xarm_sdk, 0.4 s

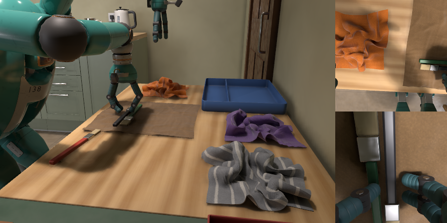R 430 -3 28, 0 1 -100, -100 1 0, 25, tips 0 -22 145, 12 20 146, -12 20 147. L 509 201 242, 0 0 -100, 0 -100 0, 126, tips 0 75 145, 12 -74 147, -12 -74 147. Base. Camera 710 -861 318, -15 93 -32, 99 16 -1
right.set_servo_cartesian([429.5, -3.3, 28.4, -179.9, 0.6, -90.7])
right.set_gripper_position(168)
right.move_thumb(0.0, -21.7, 145.4)
right.move_index(11.5, 20.5, 146.4)
right.move_middle(-11.5, 20.4, 146.6)
left.set_servo_cartesian([509.4, 201.1, 242.0, 180.0, 0.0, 0.0])
left.set_gripper_position(850)
left.move_thumb(0.0, 75.1, 145.5)
left.move_index(11.5, -74.1, 146.5)
left.move_middle(-11.5, -74.1, 146.5)
base.move(0.0, 0.0, 0.0)

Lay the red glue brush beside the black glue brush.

right.set_servo_cartesian([429.5, -5.7, 46.0, -179.9, 0.6, -90.7])
right.set_gripper_position(247)
right.move_thumb(0.0, -26.9, 145.4)
right.move_index(11.5, 27.3, 146.5)
right.move_middle(-11.5, 27.1, 146.6)
base.move(-0.1, 0.0, 0.0)
